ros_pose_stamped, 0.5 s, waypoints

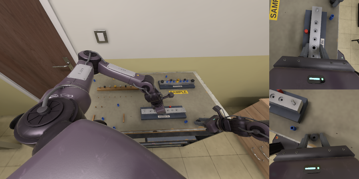R 549 -168 30, 22 45 -86, 90 -44 0, 41. L 466 54 60, 31 -40 -86, -78 -62 0, 36. Base. Head 36 50. Camera 119 45 624, 52 38 -77, 59 -81 0
right_pose: {position: {x: 0.5492, y: -0.1685, z: 0.0300}, orientation: {x: -0.819, y: -0.512, z: -0.220, w: 0.139}}
right_gripper: {position: 0.0408}
left_pose: {position: {x: 0.4661, y: 0.0536, z: 0.0600}, orientation: {x: 0.869, y: -0.420, z: 0.233, w: 0.115}}
left_gripper: {position: 0.0359}
base: {forward: 0.0000, left: 0.0000, turn_left: 0.000}
head: {pan: 0.628, tilt: 0.868}

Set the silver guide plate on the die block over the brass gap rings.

right_pose: {position: {x: 0.5493, y: -0.1685, z: 0.0299}, orientation: {x: -0.819, y: -0.512, z: -0.220, w: 0.138}}
left_pose: {position: {x: 0.4663, y: 0.0537, z: 0.0589}, orientation: {x: 0.869, y: -0.420, z: 0.232, w: 0.115}}
left_gripper: {position: 0.0482}
base: {forward: 0.0000, left: -0.0001, turn_left: 0.000}
